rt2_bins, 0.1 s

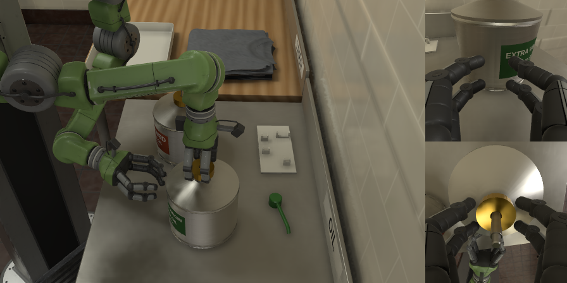R 470 164 200, 1 0 -100, 48 -88 1, 50, tips 19 -34 147, 18 33 147, -18 33 147, -18 -33 147. L 350 127 85, 94 29 -17, 30 -95 0, 30, tips 19 23 147, 18 -23 147, -18 -23 146, -18 23 146. Base. Camera 939 -363 938, -47 56 -68, 77 64 0

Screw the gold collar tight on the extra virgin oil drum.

0 128 129 127 128 128 128 160 128 130 128 128 126 128 128 126 128 128 130 128 128 128 128 128 128 128 195 128 128 128 128 128 128 128 128 128 128 128 128 128 128 128
